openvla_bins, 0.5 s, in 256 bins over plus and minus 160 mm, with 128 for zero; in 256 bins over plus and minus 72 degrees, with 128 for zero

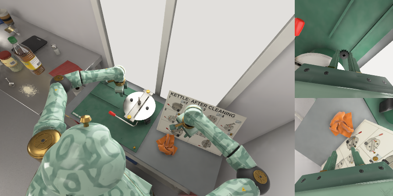R 195 184 831, -2 52 85, -52 -73 44, 44. L -171 -33 1031, -2 53 85, 10 -85 53, 26. Base. Camera 966, 2 -53 -85

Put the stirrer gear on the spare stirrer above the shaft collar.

128 128 128 128 128 128 103 176 117 53 129 111 100 37 128 128 128
